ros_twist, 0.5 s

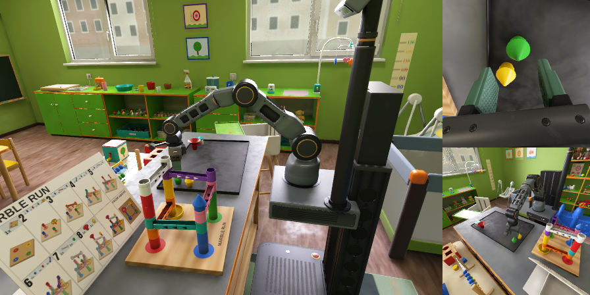R 607 60 104, 0 1 -100, 41 -91 0, 54. Base. Camera 144 996 624, 24 -89 -40, -97 -24 -4

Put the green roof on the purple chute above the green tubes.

twist: {linear: {x: 0.000, y: -0.001, z: -0.031}, angular: {x: -0.01, y: 0.01, z: -0.02}}
gripper: {position: 0.054}
cmd_vel: {linear: {x: 0.000, y: 0.000}, angular: {z: 0.000}}
